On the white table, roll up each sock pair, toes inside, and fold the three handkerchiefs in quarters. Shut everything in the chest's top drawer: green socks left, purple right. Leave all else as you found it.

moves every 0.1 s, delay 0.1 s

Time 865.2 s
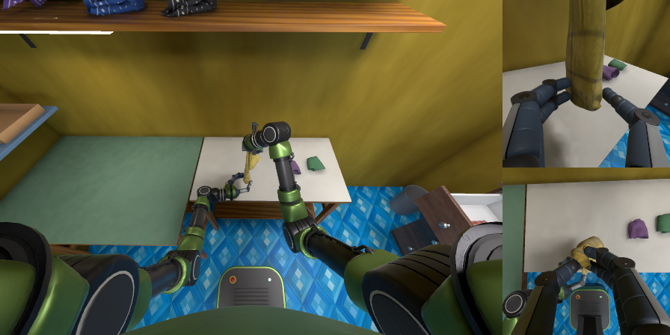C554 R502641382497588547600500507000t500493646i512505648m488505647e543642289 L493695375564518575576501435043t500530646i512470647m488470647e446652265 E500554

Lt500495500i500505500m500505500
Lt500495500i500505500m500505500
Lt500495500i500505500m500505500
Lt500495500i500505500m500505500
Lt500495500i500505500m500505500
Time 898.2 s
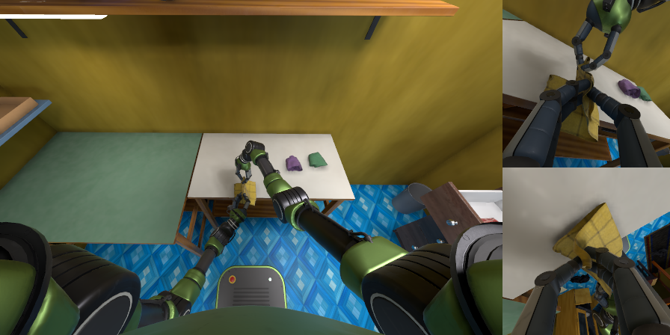C554 R489703378501595470588485455000t500494646i512505648m488505647e534627308 L489704354516511598589456490000t500508646i512497647m488496648e443653235 E500554

R489509501504507496500 L492511497499498490500
R489510501504507495500 L492512497499498489500
R489511501504508495500 L493512497499498489500
R490512501505507495500 L494513497499498489500
R492512501505507495500 L495514497499498489500
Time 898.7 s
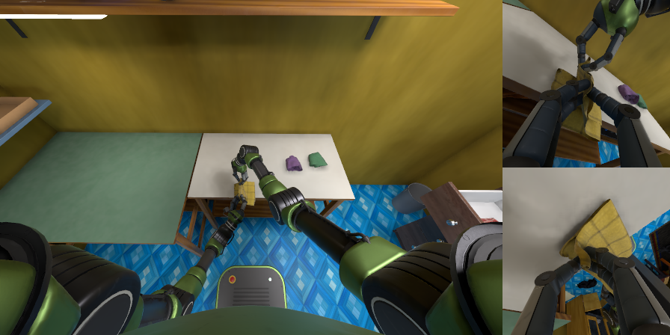C554 R485708378505596474582481446000t500494646i512505648m488506647e530627307 L485709354514510598582444494000t500508646i512497648m488496648e445653240 E500554

R492513501505506496500 L495515497499499490500
R493513501504506496500 L496515497499499490500
R494513501504505496500 L497515497500499491500
R495513501504505496500 L498515497500499492500
R496511501504504497500 L499512497500499493500
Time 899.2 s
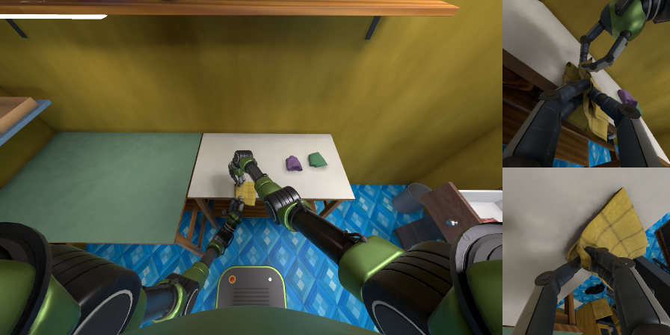C554 R482714379509597478576479438000t500494646i512505648m488507647e527625307 L482715354513509599573432497000t500508645i512497648m488496648e447654249 E500554

R498508501503503498500 L500509496
L501505496500500497500
R500501501
hold
hold
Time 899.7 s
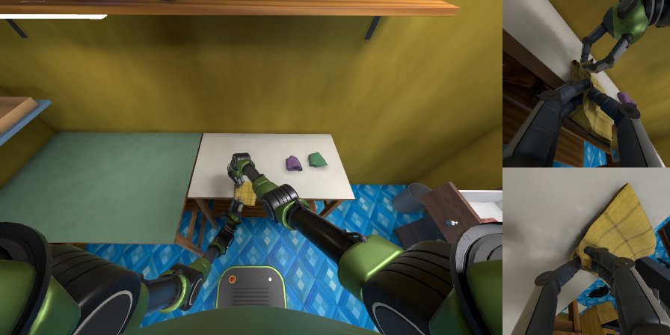C554 R481716379510597480574479436000t500494646i512505648m488507647e525623308 L482717354512508599571430497000t500508645i512497648m488496648e449653253 E500554

hold
L500499499500500500500
hold
L501499499
hold
hold
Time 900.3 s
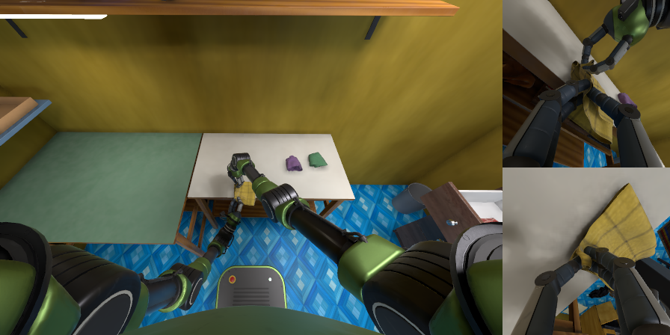C554 R481716379510597480574479436000t500494646i512505648m488507647e525623308 L481717355511508599571429498000t500508645i512497648m488497648e449653253 E500554

L500499499500500500500
hold
L501499499
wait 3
Lt500495497i500504497m500504497
Lt500511500i500488500m500486500
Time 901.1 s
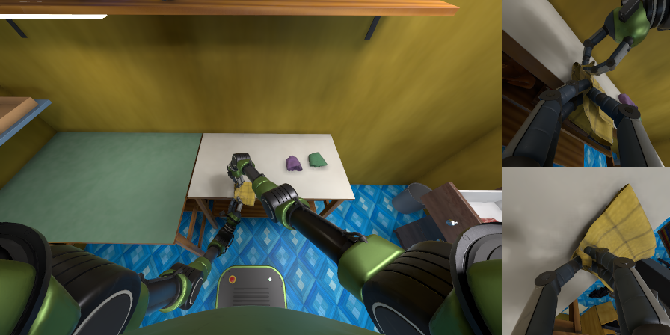C554 R481716379510597480574479436000t500494646i512505648m488507647e525623308 L481717355510508599571429499000t500508645i512497648m488496648e449653254 E500554

Lt500523500i500474499m500472499
Lt500525500i500469499
Lt500519500i500477499m500479499
Lt500509500
hold
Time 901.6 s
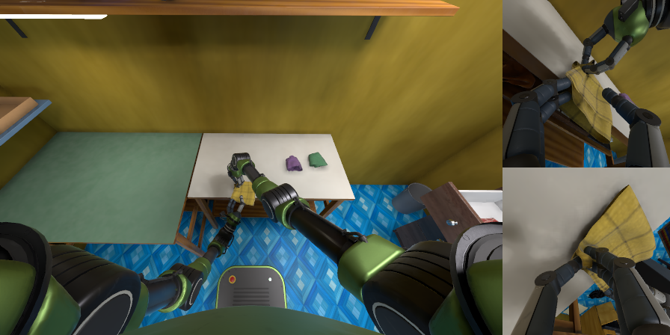C554 R481716379510598480574480436000t500494646i512505648m488506647e525623308 L481717355511508599571429498051t500535645i512466646m488467646e449653253 E500554

Lm500498500
L502500496500501500500
L504501493499502500500
L503501490
L502500489
L500499488
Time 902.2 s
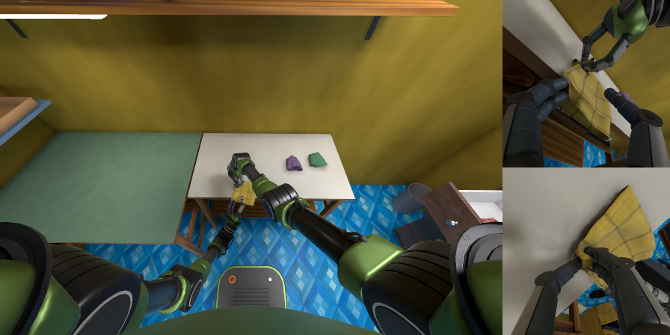C554 R481716379510598480574480436000t500494646i512505648m488505647e525623308 L482717352512509599571429498054t500536646i512465646m488465646e448653251 E500554

L498499486
L497500483
L497501480
L497500479
L497500479
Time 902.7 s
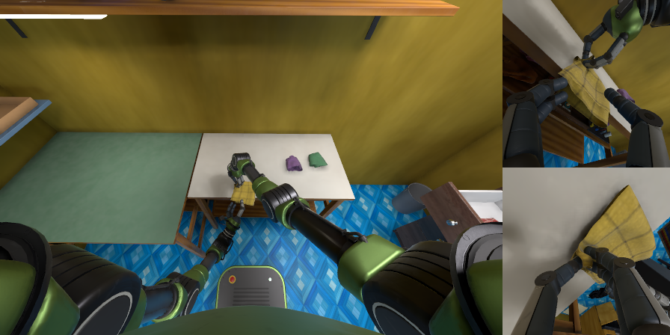C554 R481716379510598480574480436000t500494646i512505648m488505647e525623308 L481718347512509599571429498054t500536646i512465646m488465646e446654245 E500554

L498500485
L499500491
hold
R501499499
hold
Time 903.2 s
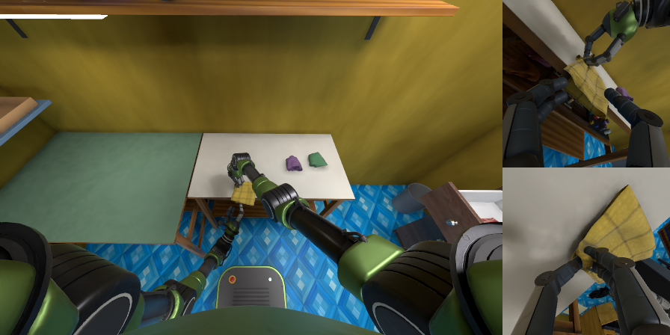C554 R481716379510598480574480436000t500494646i512505648m488505647e525623309 L480718342512509599571429498054t500536646i512465646m488465646e445654242 E500554

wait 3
L502500499
hold
L502499499
hold
hold
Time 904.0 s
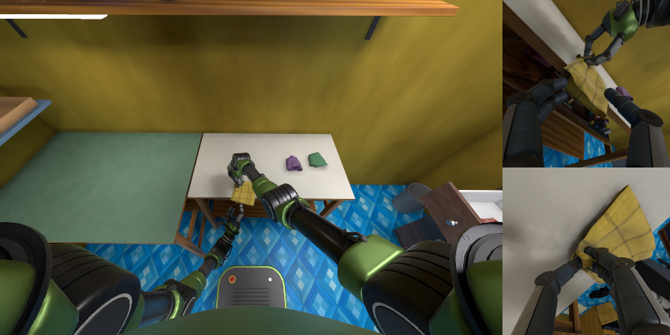C554 R481716379510598480574480436000t500494646i512505648m488505647e525623308 L481718342512509599571429497054t500536646i512465646m488465646e445654242 E500554

hold
R502499497
R504499495
R505499494
R505499493
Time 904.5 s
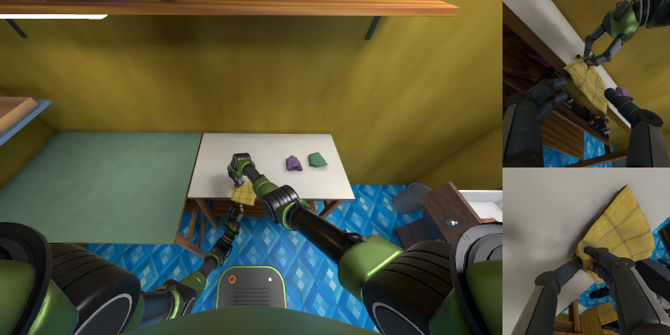C554 R482716379510598480574480436000t500494646i512505648m488505647e526625307 L481718342512509599571429498054t500536646i512465646m488465646e445654242 E500554

R504499495
hold
hold
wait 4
R501499498
hold
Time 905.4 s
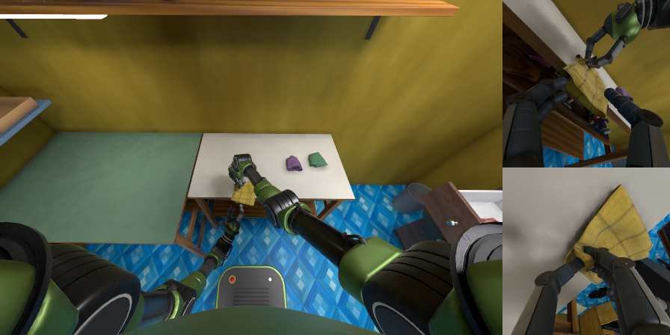C554 R483716378510598480574480436000t500494646i512505648m488505647e527627305 L481718342512509599571429498054t500536646i512465646m488465646e445654242 E500554

hold
R501499499
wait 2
R500500499501500500500t500510495i500492496m500493497 L500500499501501503500
R500500499503500500500t500497498i500504498m500505499 L499500498502502506500
R499500499503500501500t500482500i500517499m500518500 L498500498502503511500
